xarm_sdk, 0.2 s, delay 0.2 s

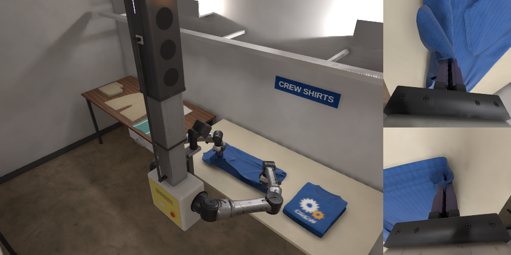R 592 -230 60, -14 -2 -99, -99 -10 14, 3. L 582 177 144, 15 0 -99, 98 10 15, 4. Base. Camera -676 -964 1529, 54 63 -55, 73 -69 -7
right.set_servo_cartesian([591.8, -229.6, 59.6, 172.1, -0.1, -84.1])
right.set_gripper_position(27)
left.set_servo_cartesian([581.6, 176.8, 144.5, 171.6, 1.0, 95.9])
left.set_gripper_position(37)
base.move(0.0, 0.0, 0.0)

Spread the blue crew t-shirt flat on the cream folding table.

right.set_servo_cartesian([607.7, -227.8, 53.6, 166.3, -0.4, -84.5])
right.set_gripper_position(0)
left.set_servo_cartesian([631.3, 179.7, 124.4, 174.5, -0.2, 87.6])
left.set_gripper_position(0)
